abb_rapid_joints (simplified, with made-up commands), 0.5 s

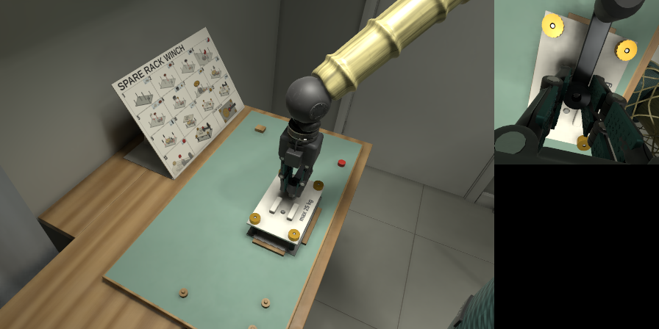R joints 142 21 41 120 -52 -53 137, 598 -48 120, 1 -1 -100, -96 -29 0, 25. Torso joints 521. Camera 308 439 701, 49 -54 -69, -73 -69 2
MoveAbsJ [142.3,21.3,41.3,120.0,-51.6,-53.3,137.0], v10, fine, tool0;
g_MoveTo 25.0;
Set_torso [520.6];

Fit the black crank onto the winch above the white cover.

MoveAbsJ [142.2,20.8,40.7,120.2,-52.2,-52.4,137.5], v10, fine, tool0;
g_MoveTo 15.0;
